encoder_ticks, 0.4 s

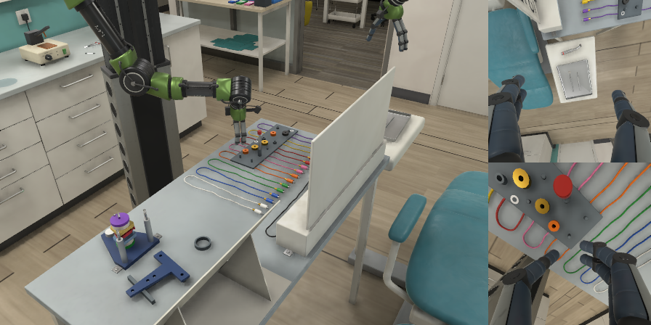R joints -54 18 69 38 -97 79, 306 209 98, 0 -1 -100, 93 -38 1, 30, tips 0 -24 146, 12 23 147, -12 23 146. L joints 50 81 2 -29 -112 -48, 473 759 394, -1 0 -100, -99 -10 1, 126, tips 0 75 145, 12 -74 147, -12 -74 147. Torso joints 826. Base. Camera 1492 -518 909, -71 44 -55, 55 83 -3
1428,2258,2836,2485,945,2942,30,0,-24,146,12,23,147,-12,23,146,2613,2970,2075,1721,772,1504,126,0,75,145,12,-74,147,-12,-74,147,826,0,0,2048

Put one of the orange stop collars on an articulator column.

1380,2353,2599,2481,1039,2822,31,0,-24,146,12,24,146,-12,23,146,2612,2973,2070,1721,774,1506,126,0,75,145,12,-74,147,-12,-74,147,826,0,0,2048
